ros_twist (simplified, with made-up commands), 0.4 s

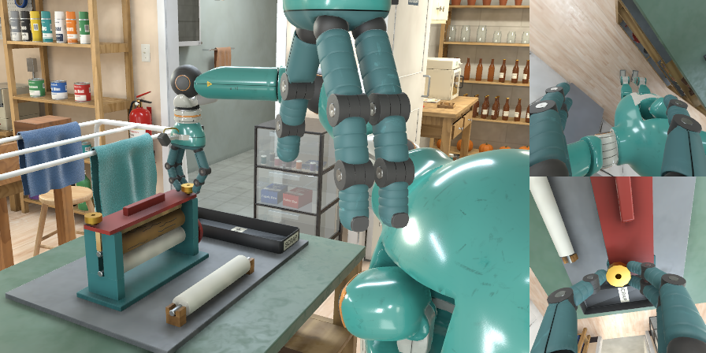R 284 -695 1053, 1 0 -100, 63 -78 0, 27, tips 0 -23 145, 12 21 147, -12 21 147. L 316 195 1326, 0 0 -100, 0 -100 0, 126, tips 0 75 145, 12 -74 147, -12 -74 147. Base. Camera 449 521 1416, -26 -93 -27, -96 27 1

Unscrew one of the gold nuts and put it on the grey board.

right_twist: {linear: {x: 0.002, y: 0.000, z: 0.002}, angular: {x: 0.01, y: 0.01, z: -1.61}}
right_gripper: {position: 0.034}
right_thumb: {thumb_x: 0.000, thumb_y: -0.010, thumb_z: 0.002}
right_index: {index_x: 0.000, index_y: 0.013, index_z: 0.001}
right_middle: {middle_x: 0.000, middle_y: 0.011, middle_z: 0.001}
left_twist: {linear: {x: 0.000, y: 0.000, z: 0.000}, angular: {x: 0.00, y: 0.00, z: 0.00}}
left_gripper: {position: 0.126}
left_thumb: {thumb_x: 0.000, thumb_y: 0.000, thumb_z: 0.000}
left_index: {index_x: 0.000, index_y: 0.000, index_z: 0.000}
left_middle: {middle_x: 0.000, middle_y: 0.000, middle_z: 0.000}
cmd_vel: {linear: {x: 0.000, y: 0.000}, angular: {z: 0.000}}
